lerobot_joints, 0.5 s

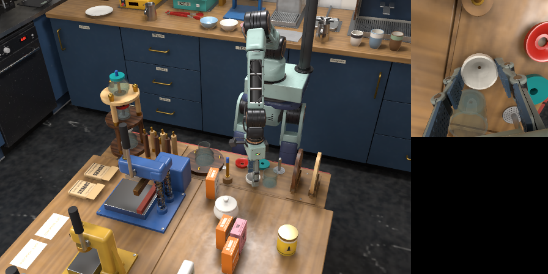R joints 1 47 13 95 -14 39 78, 553 79 27, 0 0 -100, -86 -52 0, 54. Torso joints 421. Base. Camera 1775 402 1172, -74 -31 -60, -37 93 -3
{"j1.pos": 0.6, "j2.pos": 47.1, "j3.pos": 12.6, "j4.pos": 95.1, "j5.pos": -14.2, "j6.pos": 39.5, "j7.pos": 77.9, "grip.pos": 39, "t1.pos": 420.6, "forward.pos": 0.0, "left.pos": 0.0, "turn_left.pos": 0.0}

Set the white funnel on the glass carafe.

{"j1.pos": 8.3, "j2.pos": 37.3, "j3.pos": 15.3, "j4.pos": 100.5, "j5.pos": -13.0, "j6.pos": 44.0, "j7.pos": 72.2, "grip.pos": 36, "t1.pos": 421.5, "forward.pos": 0.0, "left.pos": 0.2, "turn_left.pos": 0.0}
